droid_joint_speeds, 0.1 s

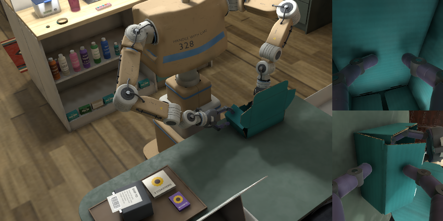R joints 63 43 -95 95 -13 19 51, 394 -54 70, 10 91 -40, 3 40 92, 42, tips 0 -30 146, 0 29 146. L joints 96 18 -124 98 -35 -10 -15, 435 90 22, 23 -32 -92, 97 2 24, 32, tips 0 27 146, 0 -21 146. Torso joints 411. Base. Camera 1356 -911 1196, -67 38 -64, 55 83 -9

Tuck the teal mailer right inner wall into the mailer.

[0.33, -0.16, 0.01, 0.49, -0.44, -1.01, 0.40, 0.80, 0.000, 0.046, -0.010, 0.000, -0.065, -0.020, 0.00, 0.00, 0.00, 0.00, 0.00, 0.00, 0.00, 0.63, 0.000, 0.000, 0.000, 0.000, -0.012, 0.001, 0.000, 0.000, 0.000, 0.00]
